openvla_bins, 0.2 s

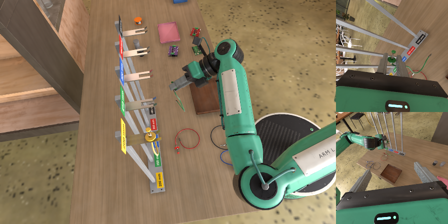R 285 -536 635, -54 82 19, -72 -57 40, 110. L 25 -89 700, -77 40 50, 54 -3 84, 21. Camera 829, -8 -49 -87

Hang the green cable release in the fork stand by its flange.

128 128 128 128 128 128 255 134 133 109 149 110 120 45
